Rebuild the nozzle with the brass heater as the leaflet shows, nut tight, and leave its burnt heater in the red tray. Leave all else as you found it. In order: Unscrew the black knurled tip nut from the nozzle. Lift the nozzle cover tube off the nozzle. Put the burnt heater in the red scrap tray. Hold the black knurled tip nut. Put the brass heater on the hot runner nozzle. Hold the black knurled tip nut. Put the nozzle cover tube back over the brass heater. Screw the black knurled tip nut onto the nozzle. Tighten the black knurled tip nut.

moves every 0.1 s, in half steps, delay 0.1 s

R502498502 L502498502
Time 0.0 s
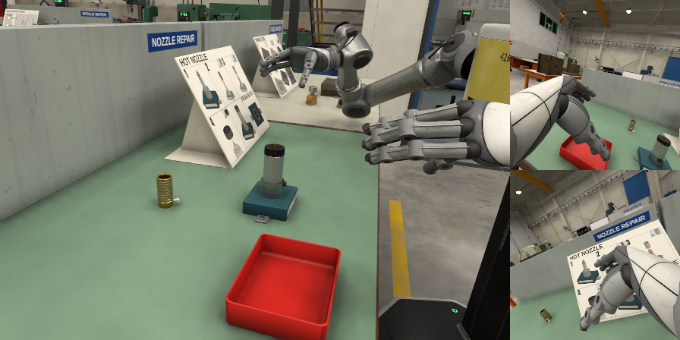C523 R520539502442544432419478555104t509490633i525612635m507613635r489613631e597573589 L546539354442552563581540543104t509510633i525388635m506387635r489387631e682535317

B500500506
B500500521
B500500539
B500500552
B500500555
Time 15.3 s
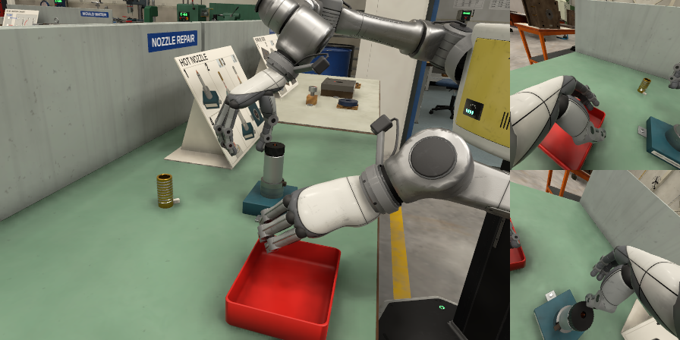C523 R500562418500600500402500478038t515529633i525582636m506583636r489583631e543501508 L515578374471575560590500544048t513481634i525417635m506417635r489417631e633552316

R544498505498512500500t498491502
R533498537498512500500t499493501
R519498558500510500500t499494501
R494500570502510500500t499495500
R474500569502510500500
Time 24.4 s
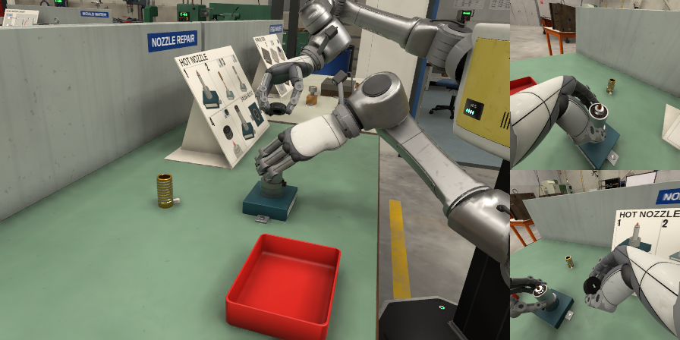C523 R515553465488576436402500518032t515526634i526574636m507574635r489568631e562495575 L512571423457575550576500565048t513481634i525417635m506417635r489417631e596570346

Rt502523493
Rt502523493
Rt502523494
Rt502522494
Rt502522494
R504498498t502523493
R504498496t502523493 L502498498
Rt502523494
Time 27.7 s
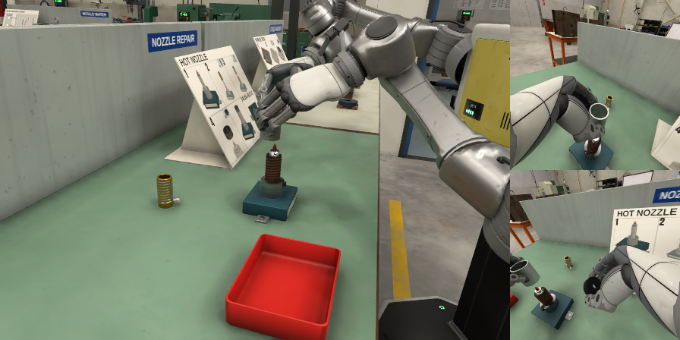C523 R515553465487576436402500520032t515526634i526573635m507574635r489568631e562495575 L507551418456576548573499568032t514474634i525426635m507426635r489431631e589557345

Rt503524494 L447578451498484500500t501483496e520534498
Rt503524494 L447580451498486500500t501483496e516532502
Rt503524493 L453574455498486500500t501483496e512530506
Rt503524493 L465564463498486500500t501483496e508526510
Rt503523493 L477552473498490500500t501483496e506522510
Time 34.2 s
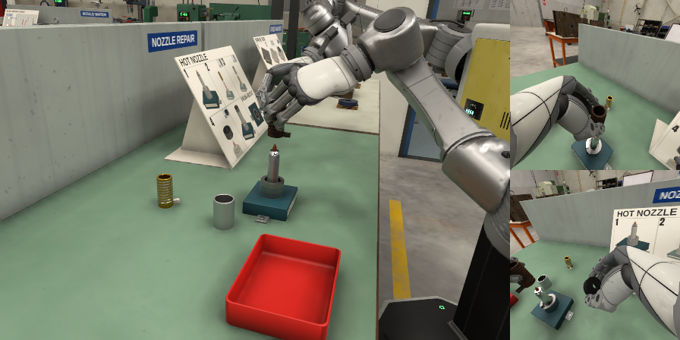C523 R515554466487576436402500520031t515526634i526573635m507574635r489568631e562495575 L512544418455575548573500568025t515471634i525430635m506430636r489437631e589553343

L512518404498478500500t501481495e551510453
L515532392498476498500t501481495e561514452
L513532392498476498500t501481495e561514456
L513532394498474498500t501481495e561512458
L513530394498474498500t501481495e561508460
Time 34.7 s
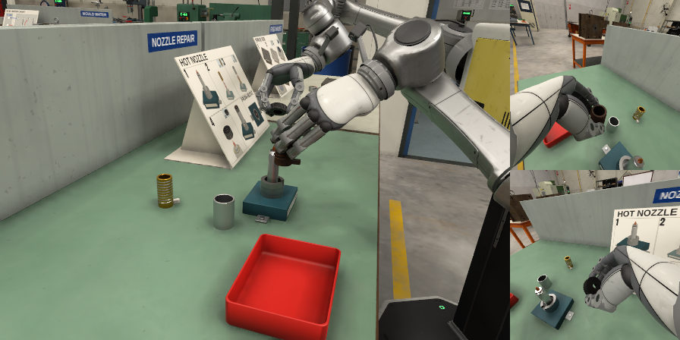C523 R515553465487576436402500520031t515526634i526573635m507574635r489568631e562495575 L515552390447576537557500582025t515471634i525430635m506430636r489437631e604556331

L513530396498474500500t501481495e559506463
L513530398498476500500t501481495e557506469
L510528410498476498500t501481495e545506477
L508524428498478498500t501481495e530502485
L507526452498486500500t501481495
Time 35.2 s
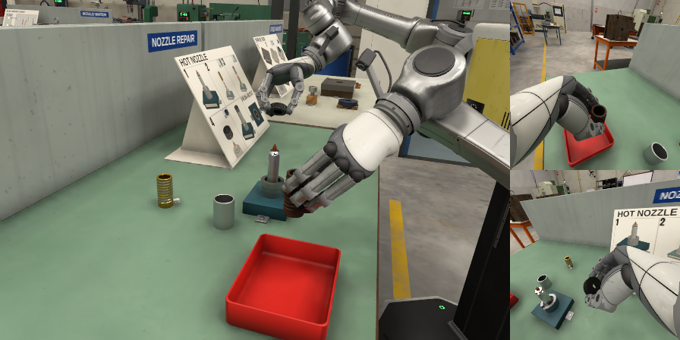C523 R515553465487576436402500520031t515526634i526573635m507574635r489568631e562495575 L517560365441577524538500592025t515471634i525430635m506430636r489437631e618557323

L505528472500494500500t501481495
L504532484t501481495
L504532490t501481495
L502530496t501481495
L502526500t501481495
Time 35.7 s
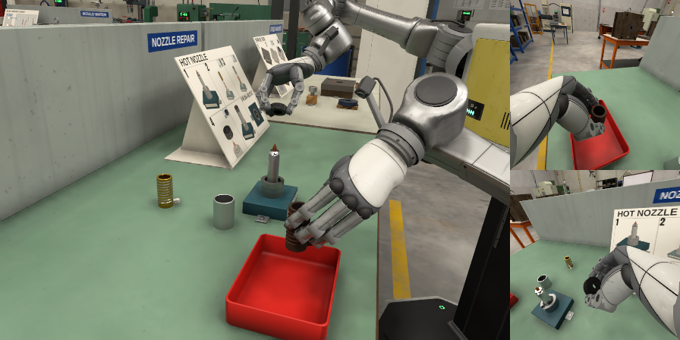C523 R515553465487576436402500520031t515526634i526573635m507574635r489568631e562495575 L518569360441577523536500593025t515471634i525430635m506430636r489437631e623561322

L502516502t501481495
Lt501481495
Lt501481495
Lt501481495
Lt501481495
Lt501481495i498511497
L504506502t501481495
L504524502t500481495
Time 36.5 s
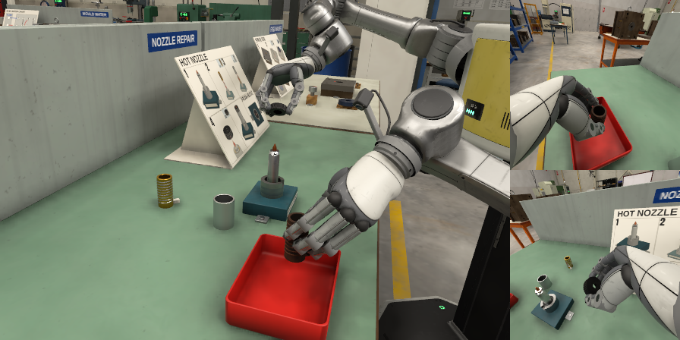C523 R515553465487576436402500520031t515526634i526573635m507574635r489568631e562495575 L518572360441577523536500593025t515471634i525430635m506430636r489437631e624563323

L502540500t500482495e508518506
L502544500t500481495e510518506
L502540500t500481495e508518506
L504530502t500481495e506516506
L504516502t500481495e502510506
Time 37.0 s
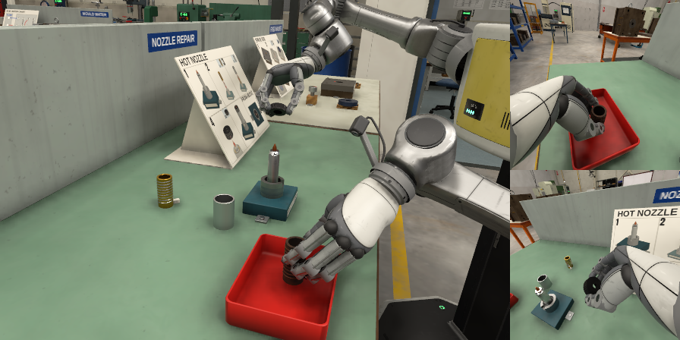C523 R515554465487576436402500520031t515526634i526573635m507574635r489568631e562495575 L518583360441577523536500593025t515471634i525430636m506430636r489437631e627567324

L502506502t500481495e498506504
Lt500481495e496502502
Lt500481495
Lt500481495
Lt500490498i499505499m500504499
L502500500t500499500i500501500m500501500
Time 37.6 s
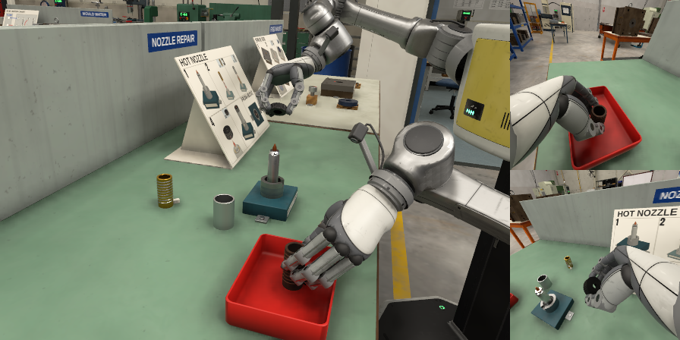C523 R515553465487576436402500520031t515526634i526573635m507574635r489568631e562495575 L518584360441577523536500593025t515471634i524430635m506430636r489437631e628568324

Lt500501500i500499500m500499500r500499500
hold
L502498502t500500499i500499500m500499500r500498500
L502496502i500499500m500498500r500498500
L508488498t499504500i500495500m500495500r500495500
L520474494t499507500i500492500m500491499r500490500
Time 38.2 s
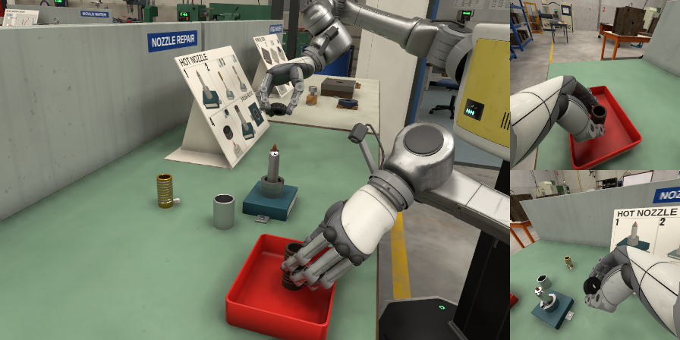C523 R515554465487576436402500520031t515526634i526573635m507574635r489568631e562495575 L518583360441577523536500593030t515474634i525428636m506428636r489434631e628567324

L526460495t499508500i500490500m500490499r500483500
L526448497t499504500r500488500
L508450508500506500500r500493500e492472490
L479462525500520500500r500498500
L449476543500532500500
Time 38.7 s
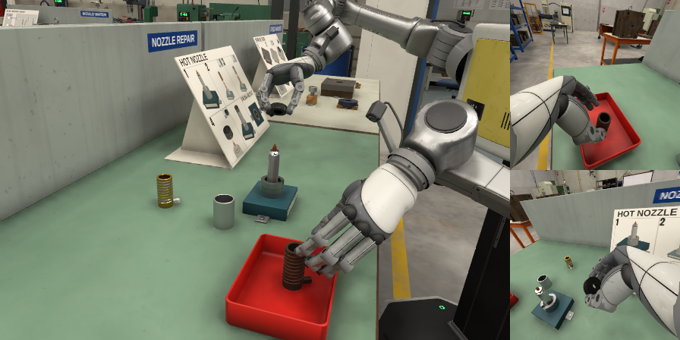C523 R515553465487576436402500520031t515526634i526573635m507574635r489568631e562495575 L521573360441577525539500592048t513481634i525417636m506417635r489418631e628561321

L427482558500536502500
L414484566502538504500
L412486570502540504500e429490530
L412490570502540502500
L410492570502540502500
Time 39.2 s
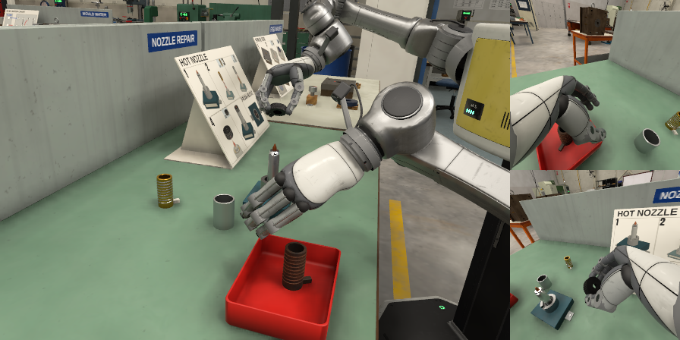C523 R515554465487576436402500520031t515526634i526573635m507574635r489568631e562495575 L501570377452577543567500574048t513481634i525417636m506417635r489417631e611559328

L410498570502540504500
L410504570502538504500
L410506572504538504500
Rt505524493i497484495m500493498 L408508572504538504500
L414510568502536502500
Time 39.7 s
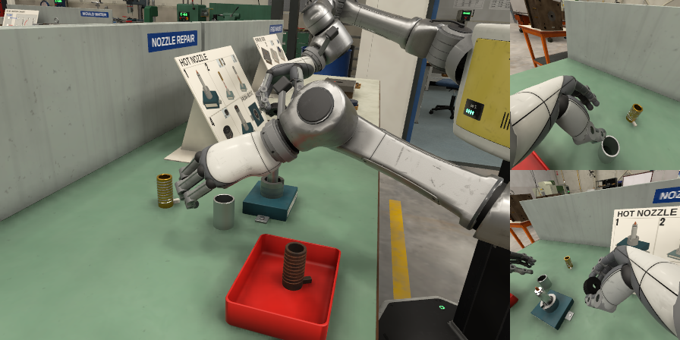C523 R515554465487576437402500520031t515526634i526573635m507574635r489568631e562495575 L477571396471575559589499545048t513481634i525417636m506417635r489417631e592555341

L420508562500534502500e424460570
L437508550500526504500
L455504535502516504500
L478504519500510502500
L492498508
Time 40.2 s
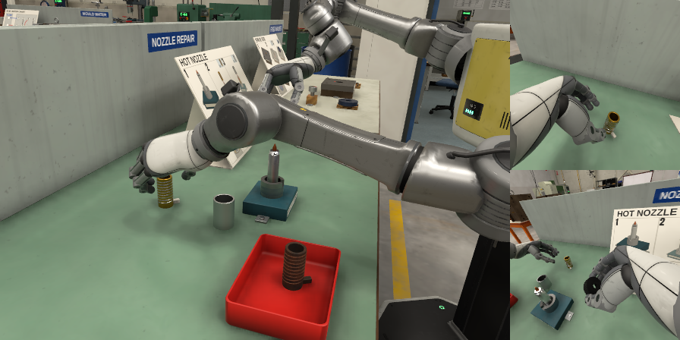C523 R515554465487576436402500520032t515526634i525573635m507574635r489568631e562495575 L461573408485574566597499523048t513481634i525417636m506417635r489417631e579548353

hold
L502498500
hold
hold
L500508508t500498500i500503500m500502500r500502500
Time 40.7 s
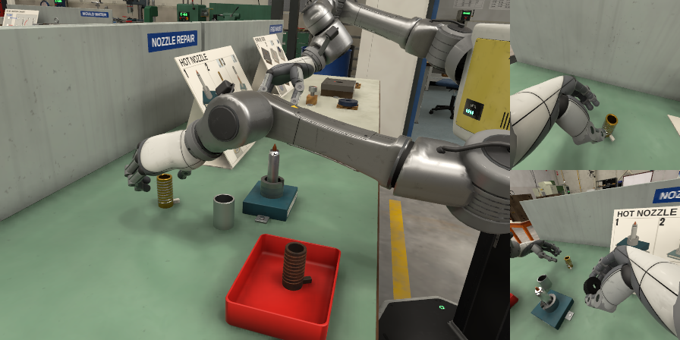C523 R515553465487576436402500520032t515526634i525573635m507574635r489568631e562495575 L460573409486574566598500521048t513481634i525417636m506417635r489417631e578548355

L498518518i500502500m500501500r500503500
L495526526t501492499i500505499m500502500
L495530530t500498500i500501500m500502500
L495530532t500495499i500504499
L497528528t500502500i500499500
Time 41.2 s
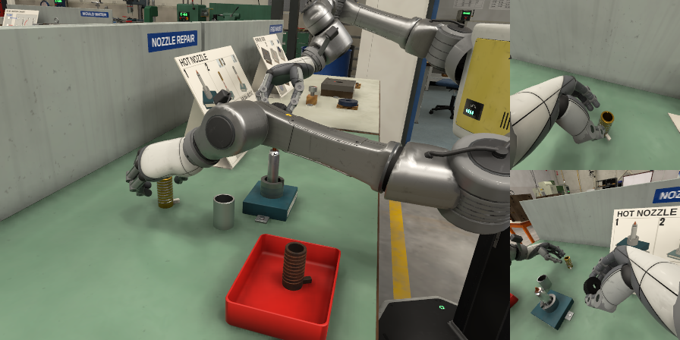C523 R515554465487576436402500520032t515526634i525573635m507574635r489568631e562495575 L458580415486574566598500521040t514476634i525421635m506420635r489420631e576551361

L499522522
L500518516
hold
hold
hold
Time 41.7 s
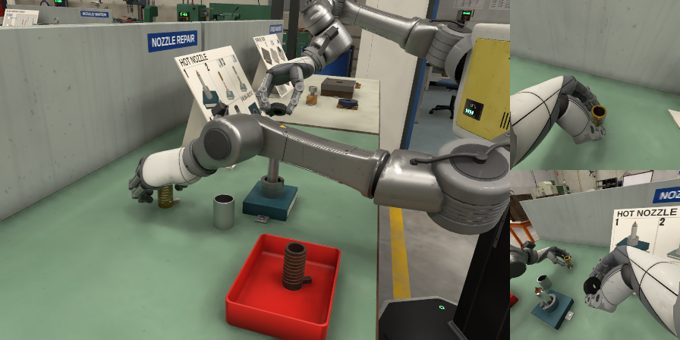C523 R515553465487576436402500520032t515526634i525573635m507574635r489568631e562495575 L457585419486574565598500521041t514478634i525421635m506420635r489420631e575554364

L504498500
Lt500500501i500501500m500501500r500502500
Lt501496500i500504500m500505500r500505500
Lt501496500r500505500
Lt501495500i500504500m500505500r500505500
Li500504500m500505500r500505500
Lt501497500i500504500m500505500r500505500
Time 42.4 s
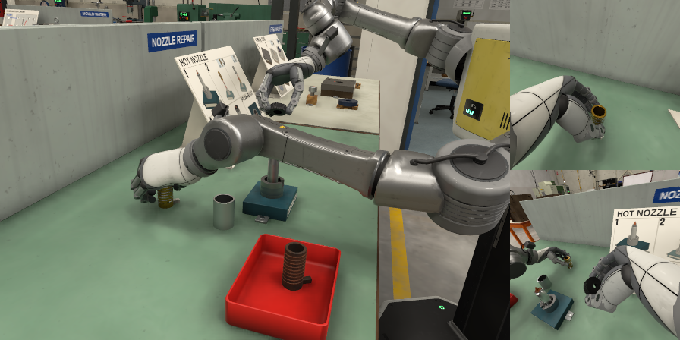C523 R515553465487576436402500520032t515526634i525573635m507574635r489568631e562495575 L457585420486574565598500521032t515474634i525425635m506426635r489426631e575554364

Lt500501500i500504500m500505500r500505500
Li500504500m501500500r500505500
Li500504500m500499500r500505500
Li500505500r500505500
Lt501493499i500502499m500503499r500501500
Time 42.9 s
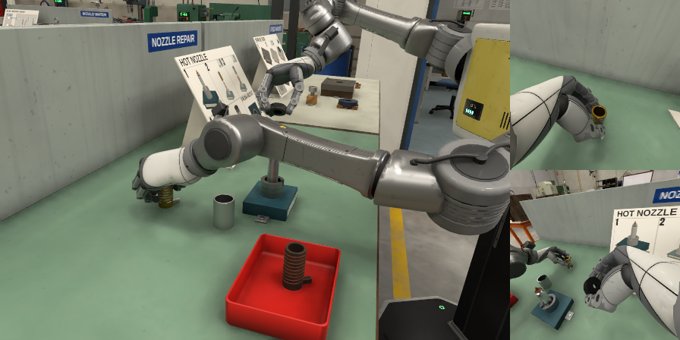C523 R515554465487576436402500520032t515526634i525573635m507574635r489568631e562495575 L457585420486574565598500521029t514475634i525430636m507428636r489434631e575554364

Lt501488497i499504498m500505498
L502494500t501490498i499503499m500504499
L504478500t501491498i499505499m500504499
L508458500t501489498i500507498r500501500
L522442499500506500500t501487498i500508498m500505499
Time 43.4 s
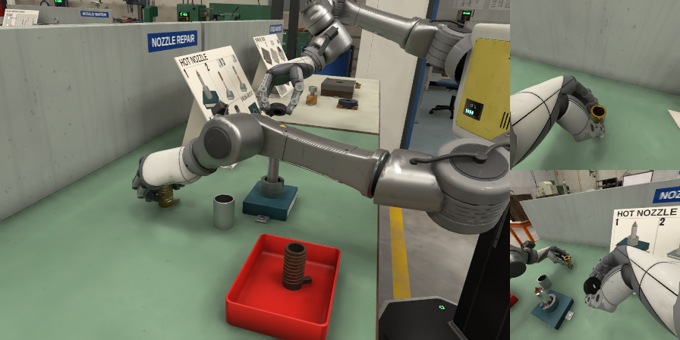C523 R515554465487576436402500520032t515526634i525573635m507574635r489568631e562495575 L457582420486574565598500521026t515472634i524430635m507429635r489435632e575552363

L538436501500514500500t501486497e505464468
L560432503500526500500t501485496i499508498m500506498e513462456
L580434504498534500500t501483495i498510497m499507497e519466450
L592434504498540500500t501483495e523468451
L594434504500540500500t501483495
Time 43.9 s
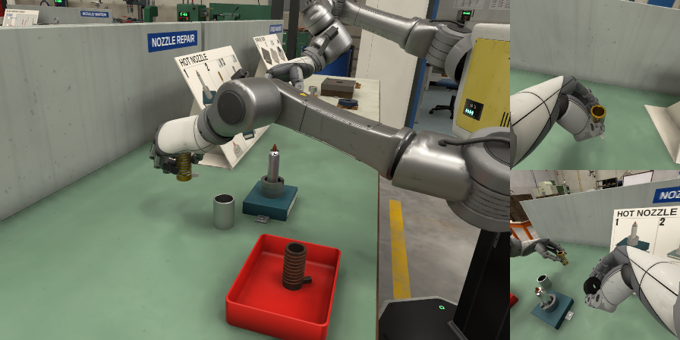C523 R515554465487576436402500520032t515526634i525573635m507574635r489568631e562495575 L472567421498575566600501502025t515471634i525431635m506430635r489436631e580544350

L596432506500542498500t501483496
L596434506498542498500t501483496
L596432506498542500500t501483496
L592436506498540500500t501483496
L580446506500538498500t501483495
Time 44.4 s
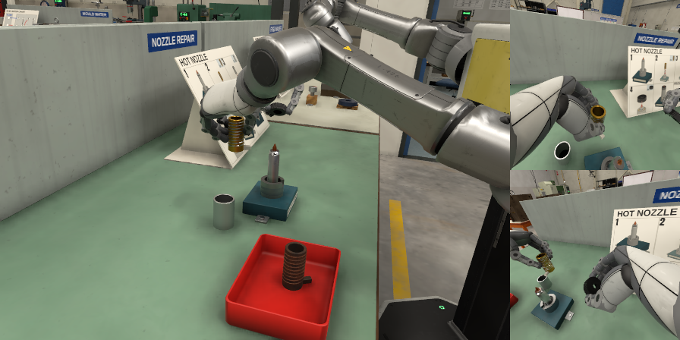C523 R515553465487576436402500520032t515526634i525573635m507574635r489568631e562495575 L497551422521576561595501467025t515472634i524431635m506430635r489436631e586537340

L562462506500532498500t500483495
L544484503500522498500t500483495
L530500503500512500500t500483496
L520518500t500483496
L512526500t500483496
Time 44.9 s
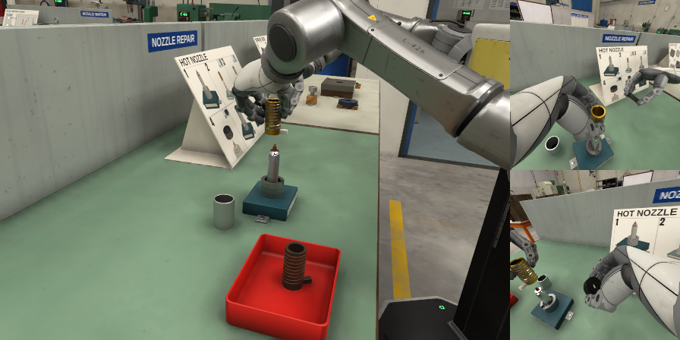C523 R515554465487576436402500520032t515526634i525573635m507574635r489568631e562495575 L510546423532577556586501449025t515472634i524431635m506430635r489436631e588537338

L506528500500502498500t500483495e502514502
L504526502t500483495e500506502
L502514500t500483495e498506504
L502502500t500483495e498506504
Lt499483496
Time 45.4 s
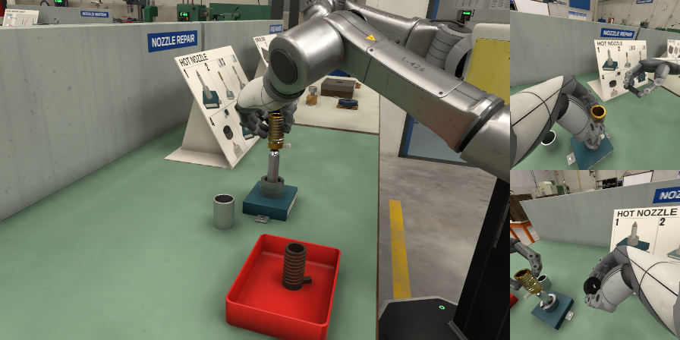C523 R515554465487576436402500520032t515526634i525573635m507574635r489568631e562495575 L511552423534576555586500449025t515472634i524431635m506430635r489436631e589539338

Lt499483496
Lt500479494i499512496m500508497
Rt504524493i498485496 L502500500498500502500t501473491i499515495m500510497
L502502502t501472490i498516494m500510496
L502506502t501471490i498517494m500512496r500501500
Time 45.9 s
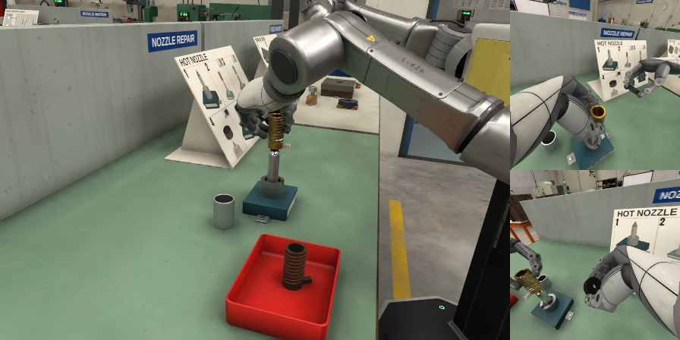C523 R515553465487576436402500520032t515526634i525574636m507574635r489568631e562495575 L511552423533577555586500449024t515471634i525431635m506430636r489436631e589539338

L502508502t501471490
L502510500t501471490
L504508500t501471490
L504508500t500471490
L502508500t500471490
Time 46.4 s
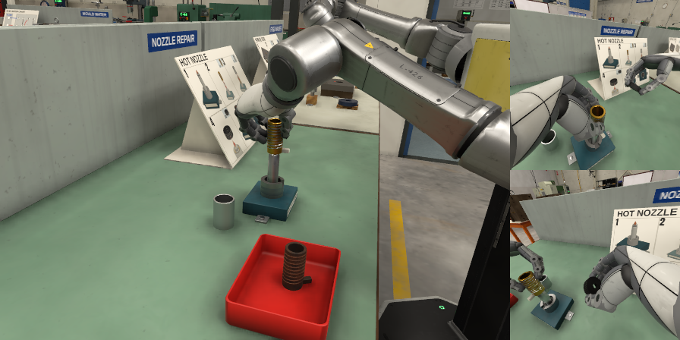C523 R515553465487576436402500520032t515526634i525574636m507575635r489568631e562495575 L511555423533577555586500449024t515471634i525431635m506430636r489437631e589541338

L502510500t500471490
L502510500t500471490
L502510500t500471490
L504508500t500471490
L504508500t500471490m500512495
